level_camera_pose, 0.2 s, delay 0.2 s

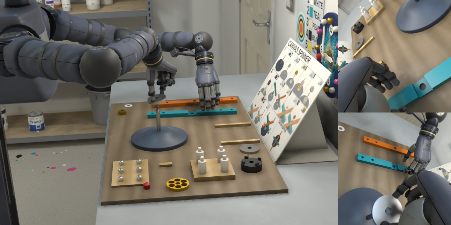R -59 556 1630, -4 100 1, 44 1 90, 28, tips 16 17 125, 15 75 125, 7 45 62, -10 43 56, -22 42 51. L 92 669 1837, 4 100 0, -2 0 100, 38, tips 15 -21 124, 21 -73 125, 4 -75 125, -12 -75 122, -27 -77 109. Base. Camera 1569, -2 35 94, 100 4 0
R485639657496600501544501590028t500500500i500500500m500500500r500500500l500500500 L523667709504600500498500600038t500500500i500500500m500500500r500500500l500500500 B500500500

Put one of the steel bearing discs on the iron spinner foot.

R485641657495600501543501590013t502518497i502484497l501499501 L523667709504600500498500600040t500502500i500498500
